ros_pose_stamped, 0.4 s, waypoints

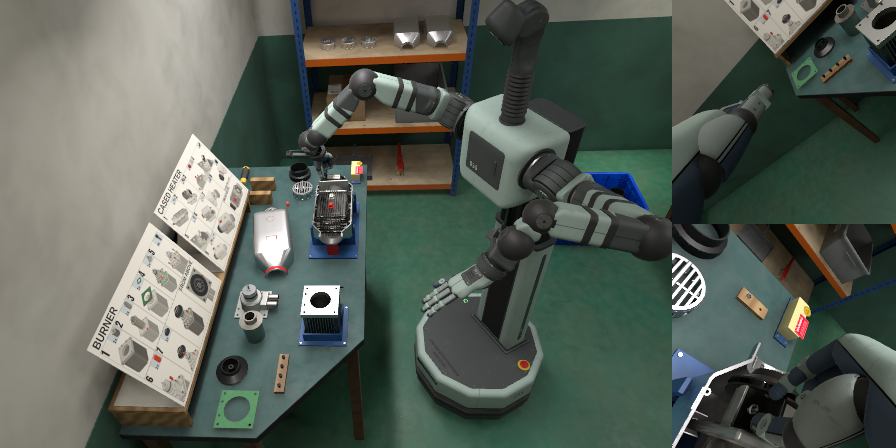R 419 -494 964, 5 20 -98, -73 -66 -17, 8, tips 13 24 104, 13 52 105, 5 37 59, -8 34 53. L 454 328 1154, -2 0 -100, -97 26 2, 25, tips 46 -87 63, 22 -121 81, 4 -129 85, -15 -122 82. Base. Camera 960 849 2060, -29 -67 -68, -89 45 -7
right_pose: {position: {x: 0.4193, y: -0.4940, z: 0.9641}, orientation: {x: -0.911, y: 0.400, z: 0.020, w: 0.103}}
right_gripper: {position: 0.0079}
right_thumb: {thumb_x: 0.0126, thumb_y: 0.0240, thumb_z: 0.1041}
right_index: {index_x: 0.0129, index_y: 0.0522, index_z: 0.1053}
right_middle: {middle_x: 0.0053, middle_y: 0.0368, middle_z: 0.0593}
right_ring: {ring_x: -0.0085, ring_y: 0.0337, ring_z: 0.0527}
left_pose: {position: {x: 0.4541, y: 0.3276, z: 1.1537}, orientation: {x: 0.609, y: -0.793, z: -0.006, w: 0.005}}
left_gripper: {position: 0.0251}
left_thumb: {thumb_x: 0.0464, thumb_y: -0.0874, thumb_z: 0.0625}
left_index: {index_x: 0.0222, index_y: -0.1212, index_z: 0.0809}
left_middle: {middle_x: 0.0037, middle_y: -0.1290, middle_z: 0.0854}
left_ring: {ring_x: -0.0147, ring_y: -0.1216, ring_z: 0.0817}
base: {forward: 0.0000, left: 0.0000, turn_left: 0.000}

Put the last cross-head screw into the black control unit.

right_pose: {position: {x: 0.4163, y: -0.5066, z: 1.0287}, orientation: {x: -0.910, y: 0.401, z: 0.020, w: 0.101}}
right_gripper: {position: 0.0058}
right_thumb: {thumb_x: 0.0126, thumb_y: 0.0266, thumb_z: 0.1041}
right_index: {index_x: 0.0122, index_y: 0.0526, index_z: 0.1055}
right_middle: {middle_x: 0.0053, middle_y: 0.0367, middle_z: 0.0617}
right_ring: {ring_x: -0.0084, ring_y: 0.0337, ring_z: 0.0542}
left_pose: {position: {x: 0.4533, y: 0.3282, z: 1.1538}, orientation: {x: 0.609, y: -0.793, z: -0.006, w: 0.004}}
left_gripper: {position: 0.0246}
left_thumb: {thumb_x: 0.0467, thumb_y: -0.0878, thumb_z: 0.0628}
left_index: {index_x: 0.0223, index_y: -0.1224, index_z: 0.0799}
left_middle: {middle_x: 0.0038, middle_y: -0.1293, middle_z: 0.0852}
left_ring: {ring_x: -0.0149, ring_y: -0.1214, ring_z: 0.0818}
base: {forward: -0.0001, left: 0.0000, turn_left: 0.000}
